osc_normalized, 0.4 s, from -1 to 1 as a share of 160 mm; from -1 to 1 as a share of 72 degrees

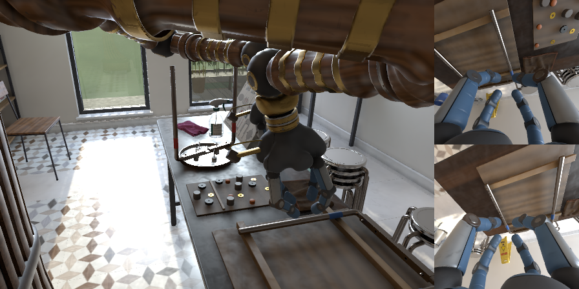R 560 -96 307, 31 -6 -95, 86 46 25, 40, tips 0 -30 179, 30 0 179, 0 30 179, -30 0 178. L 647 169 297, 32 -6 -94, -44 87 -20, 40, tips 0 30 179, 30 0 179, 0 -30 179, -30 0 179. Base. Camera 235 -593 685, 25 88 -40, 96 -27 1

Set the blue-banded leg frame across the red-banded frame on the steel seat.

[0.151, -0.337, -0.453, -0.029, -0.058, 0.158, 0.58, 0.000, 0.000, 0.000, 0.000, 0.000, 0.000, 0.000, 0.000, 0.000, 0.000, 0.000, 0.000, -0.209, -0.075, -0.469, -0.028, -0.053, 0.145, 0.58, 0.000, 0.000, 0.000, 0.000, 0.000, 0.000, 0.000, 0.000, 0.000, 0.000, 0.000, 0.000, 0.000, 0.000, 0.000]
